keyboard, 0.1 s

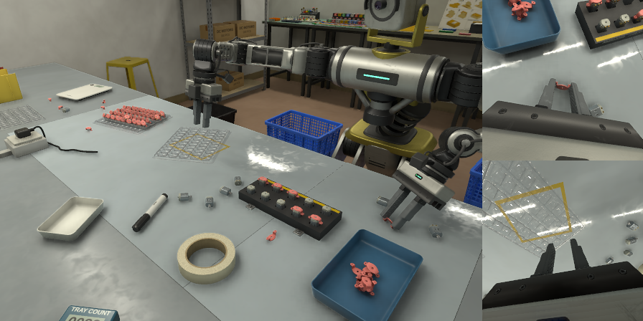R -128 375 936, -12 98 -13, 73 0 -68, 31. L 329 469 579, -55 82 -15, -27 0 96, 28. Base. Camera 486, -1 48 88, 100 2 0

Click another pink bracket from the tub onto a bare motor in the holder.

L> x28
